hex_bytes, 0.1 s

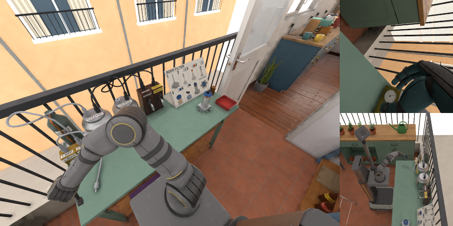R -437 622 181, -4 78 62, -97 13 -22, 37, tips 13 15 104, 18 64 105, 3 64 105. Base. Camera 1490, 0 73 69, 100 0 0

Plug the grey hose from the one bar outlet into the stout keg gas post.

85977287C8259A983C8C4800800800800800800800800800800800800
